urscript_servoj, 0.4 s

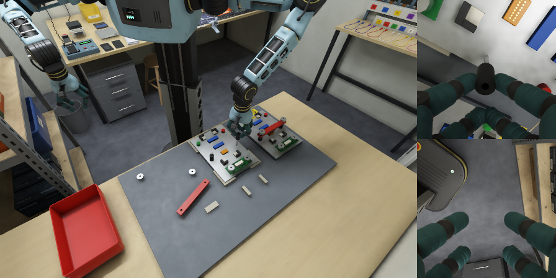R joints 64 72 -89 130 70 -82 113, 324 -256 193, -7 -6 -100, 61 -79 0, 31, tips 19 -23 131, 19 24 131, -19 24 131, -19 -23 131. L joints 52 98 -105 129 -123 52 -57, 207 384 100, -9 2 -100, -16 -99 -1, 11, tips 18 12 130, 19 -15 131, -19 -7 130, -19 4 130. Torso joints 868. Base. Camera 810 428 716, -64 -19 -75, -27 96 -1
servoj([1.1231, 1.2585, -1.5550, 2.2749, 1.2300, -1.4354, 1.9671]) # right
rq_move(185) # right
set_thumb([0.019, -0.023, 0.131]) # right
set_index([0.019, 0.024, 0.131]) # right
set_middle([-0.019, 0.024, 0.131]) # right
set_ring([-0.019, -0.023, 0.131]) # right
servoj([0.9051, 1.7074, -1.8360, 2.2460, -2.1385, 0.9132, -0.9945]) # left
rq_move(230) # left
set_thumb([0.018, 0.012, 0.130]) # left
set_index([0.019, -0.015, 0.131]) # left
set_middle([-0.019, -0.007, 0.130]) # left
set_ring([-0.019, 0.004, 0.130]) # left
set_torso([0.868])
set_base([0.000, 0.000, 0.0000])

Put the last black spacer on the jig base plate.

servoj([1.1225, 1.2576, -1.5554, 2.2743, 1.2292, -1.4351, 1.9677]) # right
rq_move(184) # right
set_thumb([0.019, -0.024, 0.131]) # right
set_index([0.019, 0.023, 0.131]) # right
set_middle([-0.019, 0.023, 0.131]) # right
servoj([0.8656, 1.6117, -1.8705, 2.1520, -2.1926, 0.8470, -0.9412]) # left
rq_move(255) # left
set_thumb([0.018, 0.001, 0.126]) # left
set_index([0.019, 0.004, 0.123]) # left
set_middle([-0.019, 0.010, 0.120]) # left
set_ring([-0.019, -0.014, 0.120]) # left
set_base([0.000, 0.000, 0.0001])
